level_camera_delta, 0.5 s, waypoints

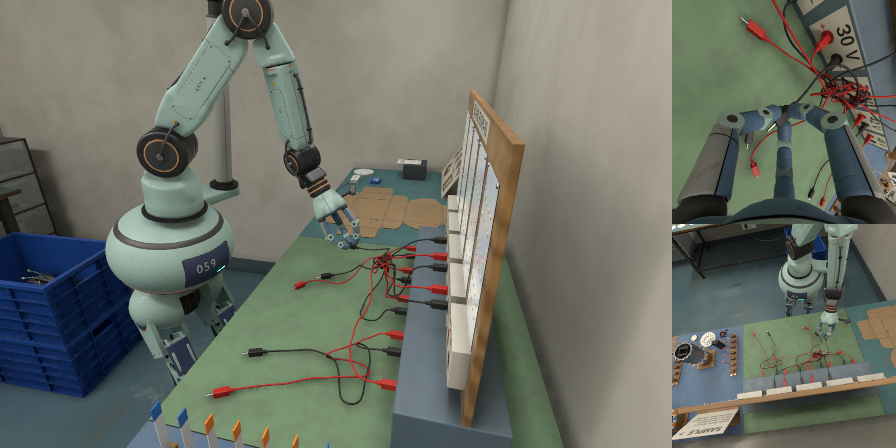R 33 452 908, 49 83 -26, 0 -30 -95, 11, tips 0 -12 145, 12 7 147, -12 7 145. Base. Camera 556, 0 40 92, 100 1 0

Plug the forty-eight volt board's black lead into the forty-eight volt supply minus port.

R492455470503477507489t500515491i474487481m521488486 B500500500
